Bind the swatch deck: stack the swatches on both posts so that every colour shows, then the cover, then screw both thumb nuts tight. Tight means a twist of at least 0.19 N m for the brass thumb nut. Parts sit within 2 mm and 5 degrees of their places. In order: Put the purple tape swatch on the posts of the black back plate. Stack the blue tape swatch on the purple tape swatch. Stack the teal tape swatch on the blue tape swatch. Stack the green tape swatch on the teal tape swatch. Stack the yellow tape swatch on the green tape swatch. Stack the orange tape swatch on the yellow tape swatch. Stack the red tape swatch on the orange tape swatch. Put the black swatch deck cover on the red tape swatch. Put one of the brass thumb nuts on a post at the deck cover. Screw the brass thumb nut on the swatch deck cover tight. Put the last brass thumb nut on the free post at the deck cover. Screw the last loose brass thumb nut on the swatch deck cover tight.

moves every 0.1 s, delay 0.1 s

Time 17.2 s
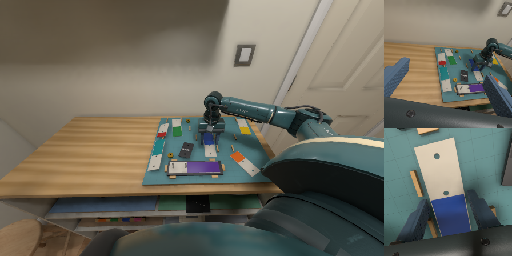C540 R520613356499600491400499500053e587561326 L432514281525541588597498474110e373550220 E469540

hold
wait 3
R500493500
R500482499500502499500
R496470496500507500500
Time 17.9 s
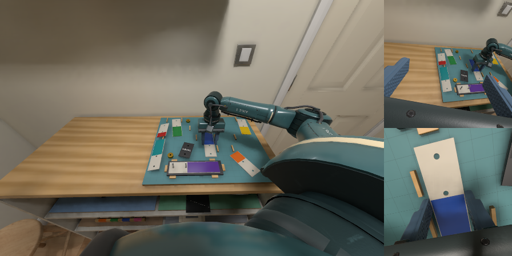C540 R520613356500600491400500500049e587561326 L432514281525541588597498474110e373550219 E469540

R492467489500514500500
R486474480500527500500
R480485472500538500500
R476493466500545501500
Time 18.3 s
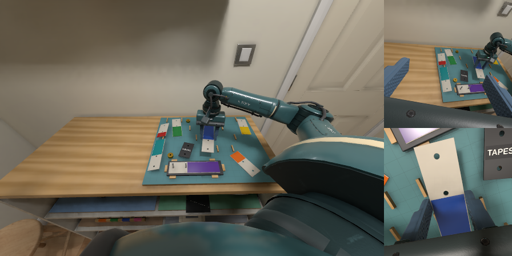C540 R517601352498600491402500521049e586558327 L432514281525541588597498474110e373550219 E469540

R475497464500547501500
R475500463500548501500
R474501464500549501500
R475503465499548501500
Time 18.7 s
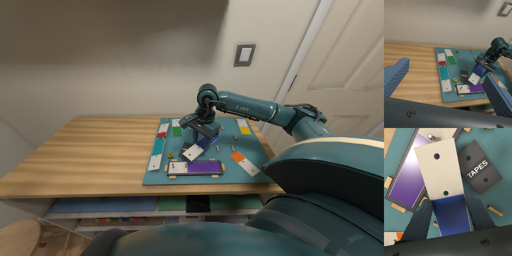C540 R507599337493600495435500576049e583561328 L432514281525541588597498474110e373550219 E469540

R477505467499544501500
R483506475500533501500
R489506484500522501500
R495504493499511501500
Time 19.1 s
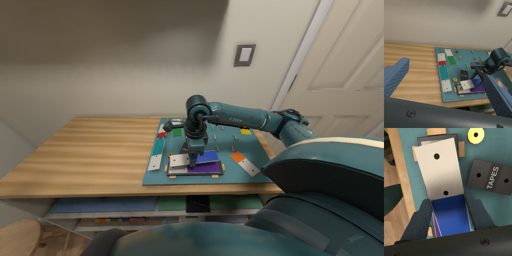C540 R498601324491600499489500599049e575566330 L432514281525541588597498474110e373550219 E469540

R498502498499504500500
hold
hold
hold
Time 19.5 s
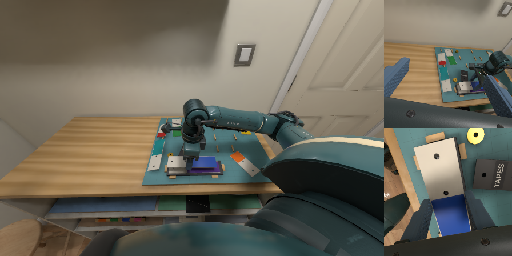C540 R497602322490600500499500600049e574568330 L432514281525541588597498474110e373550219 E469540

R501502500
R501505500501500499500
R500506500
R500506500
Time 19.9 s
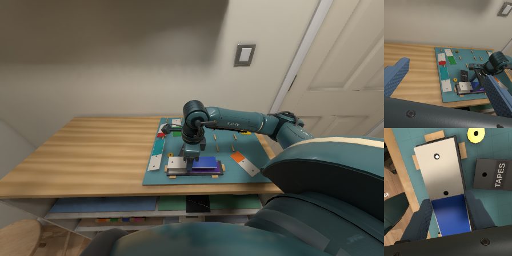C540 R497604322491600500499500600049e574568330 L432514281525541588597498474110e373550219 E469540

R500506500
R500507500
R499506500
R500505500
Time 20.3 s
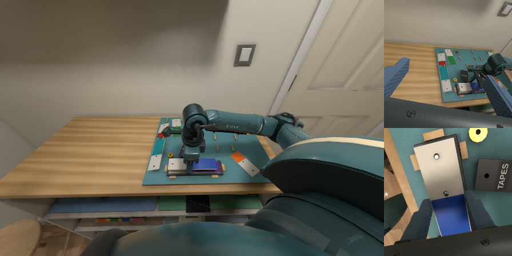C540 R497606322492600500499500600049e574569330 L432514281525541588597498474110e373550219 E469540

R500506500
R500507500
R500508500
R500505500
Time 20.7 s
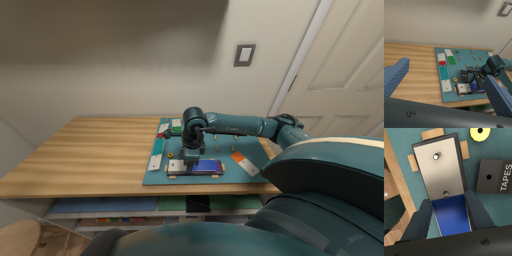C540 R497609322492600500499500600049e575570329 L432514281525541588597498474110e373550219 E469540

R500505500
R500505500
hold
R500501500
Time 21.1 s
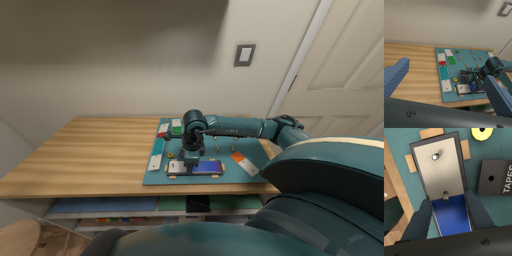C540 R497611322491600500499499600049e575570329 L432514281525541588597498474110e373550219 E469540

hold
hold
R500500500500500500517
hold
hold
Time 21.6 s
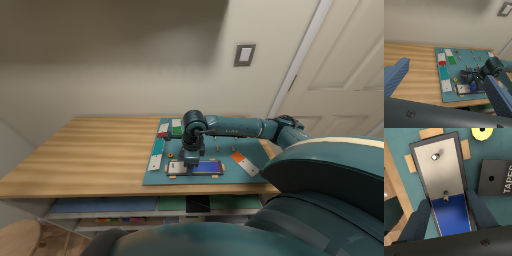C540 R497611322491600501499499600058e575570329 L432514281525541588597498474110e373550219 E469540

hold
R500495500
R500485500
R497477501500496501500
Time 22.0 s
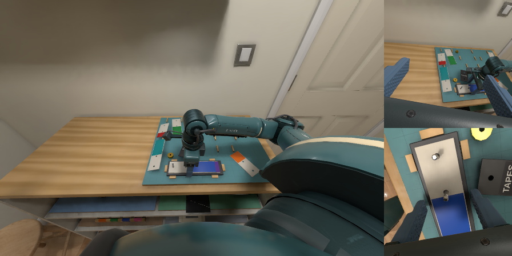C540 R497609322492600500499499600066e575570329 L432514281525541588597498474110e373550219 E469540

R492474502500490501500
R483479504499479501500
R473489506498467501500
R467497508498458502500
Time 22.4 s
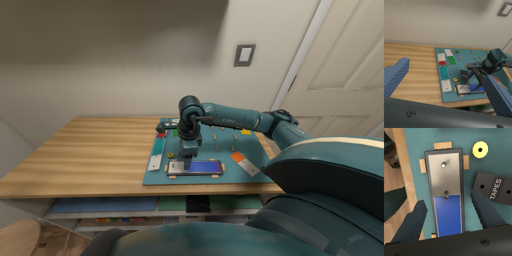C540 R492600323490599498478500598066e570567332 L432514281525541588597498474110e373550219 E469540

R464500509498453503500
R462500509497451502500
R462500508497451501500e457490509
R463503508497452501500e457484508
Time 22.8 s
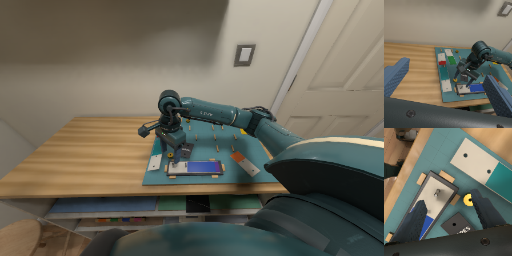C540 R477600327492599487422503563066e556567335 L432514281525541588597498474110e373550219 E469540

R464508509497453501500
R470513507497461500500
R479515504498472500500
R488512503499484500500
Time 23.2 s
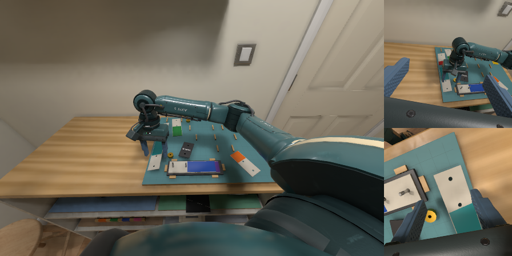C540 R463603330502598480400504508066e538562337 L432514281525541588597498474110e373549220 E469540

hold
hold
hold
hold
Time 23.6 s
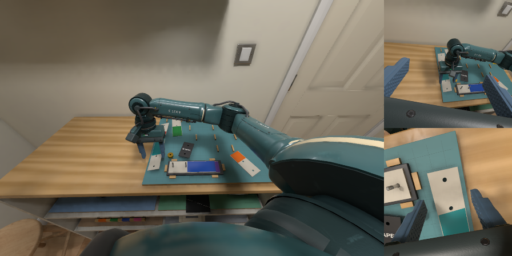C540 R461605330504598479400503498066e533563336 L432514281525541588597498474110e373549220 E469540

R501511498
R502520497500501501500
R502521498
R501514499
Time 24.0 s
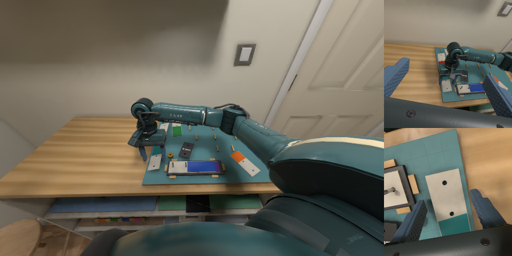C540 R462610330503598479400503499066e534565335 L432514281525541588597498474110e373549220 E469540

R500508500
hold
hold
R500500500500500500470
hold
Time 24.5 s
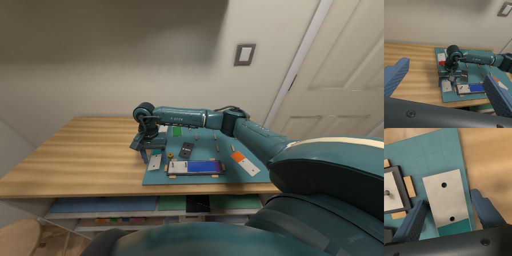C540 R462613330503598479400503499066e535566335 L432514281525541588597498474110e373549220 E469540

hold
hold
hold
hold
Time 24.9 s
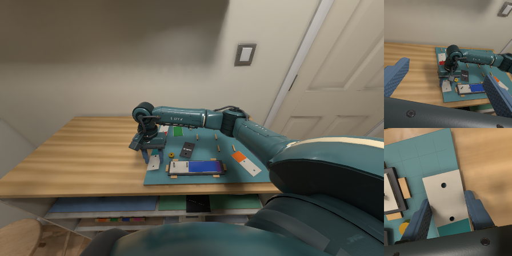C540 R461613329502598479400501499048e535566335 L432514281525541588597498474110e373549220 E469540

hold
hold
R505491501
R506480501500501498500
R506469500500507500500
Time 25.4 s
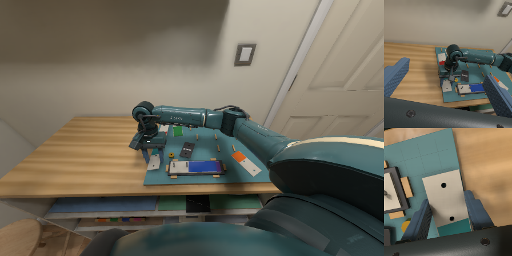C540 R462611329503598479400502499047e535566335 L432514281525541588597498474110e373549219 E469540

R508468498500515501500
R514476496500527502500
R521486494500538503500
R526494493501545503500
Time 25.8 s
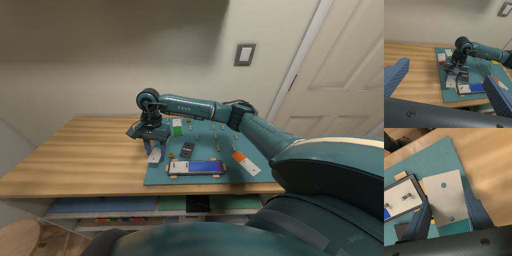C540 R466600328495598480404501527047e540562337 L432514281525541588596498474110e373549220 E469540

R527497492501547503500
R527499492501548503500
R527500492502548502500
R526504492502547502500
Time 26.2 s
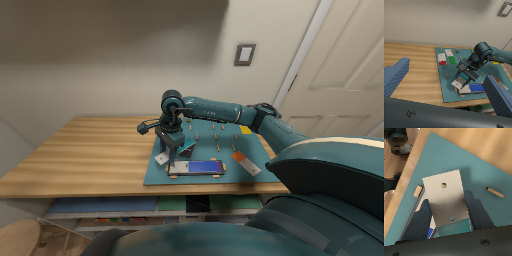C540 R478599325481598491442496581047e558564336 L432514281525541588596498474110e373549220 E469540

R524509493502544502500
R519512495501534501500
R512512496501522500500
R506508498500510499500
